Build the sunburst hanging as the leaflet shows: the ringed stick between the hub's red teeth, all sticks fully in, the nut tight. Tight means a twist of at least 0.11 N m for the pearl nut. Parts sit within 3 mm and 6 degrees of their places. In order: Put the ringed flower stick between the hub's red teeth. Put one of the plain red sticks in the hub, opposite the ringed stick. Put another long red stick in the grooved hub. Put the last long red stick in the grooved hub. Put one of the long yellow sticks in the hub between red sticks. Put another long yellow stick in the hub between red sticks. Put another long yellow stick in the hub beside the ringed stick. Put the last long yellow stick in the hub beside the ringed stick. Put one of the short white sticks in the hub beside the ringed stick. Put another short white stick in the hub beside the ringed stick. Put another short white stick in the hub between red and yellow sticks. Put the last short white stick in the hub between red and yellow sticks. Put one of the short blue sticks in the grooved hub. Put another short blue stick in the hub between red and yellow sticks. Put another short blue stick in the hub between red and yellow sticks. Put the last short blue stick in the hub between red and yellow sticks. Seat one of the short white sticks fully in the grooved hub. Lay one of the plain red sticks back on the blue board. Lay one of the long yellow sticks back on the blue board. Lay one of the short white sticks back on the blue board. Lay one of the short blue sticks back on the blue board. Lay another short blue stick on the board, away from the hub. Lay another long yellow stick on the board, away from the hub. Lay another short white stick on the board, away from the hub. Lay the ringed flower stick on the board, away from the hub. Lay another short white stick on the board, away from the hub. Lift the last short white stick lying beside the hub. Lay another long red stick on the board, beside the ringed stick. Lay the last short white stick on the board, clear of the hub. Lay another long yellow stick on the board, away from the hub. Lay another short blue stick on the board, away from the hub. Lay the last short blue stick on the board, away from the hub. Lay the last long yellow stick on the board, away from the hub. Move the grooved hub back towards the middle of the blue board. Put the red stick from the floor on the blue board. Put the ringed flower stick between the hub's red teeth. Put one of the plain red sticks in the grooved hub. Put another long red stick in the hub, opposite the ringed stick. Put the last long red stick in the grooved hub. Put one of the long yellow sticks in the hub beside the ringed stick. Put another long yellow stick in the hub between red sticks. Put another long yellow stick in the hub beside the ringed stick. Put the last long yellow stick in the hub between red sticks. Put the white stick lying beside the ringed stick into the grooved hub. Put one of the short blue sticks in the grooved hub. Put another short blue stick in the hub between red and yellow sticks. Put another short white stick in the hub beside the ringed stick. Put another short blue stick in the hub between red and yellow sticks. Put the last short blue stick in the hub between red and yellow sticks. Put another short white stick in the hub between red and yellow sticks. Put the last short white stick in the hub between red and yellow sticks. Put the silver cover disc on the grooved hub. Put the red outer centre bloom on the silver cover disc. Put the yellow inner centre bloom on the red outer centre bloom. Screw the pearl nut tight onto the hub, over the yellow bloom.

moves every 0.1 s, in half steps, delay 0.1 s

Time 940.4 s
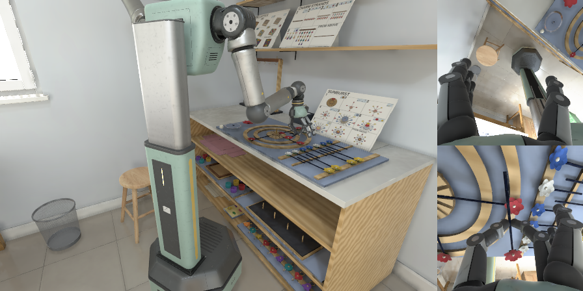C522 R603604554506599489547487413000t500490645i523579645m500508646r477578645e546560491 L445498640500600500585500447126t500576645i523426647m500426647r477426647e377424610

R446498612502594499500
R446498612502594499500
R445498610502594499500
R447498609502594499500
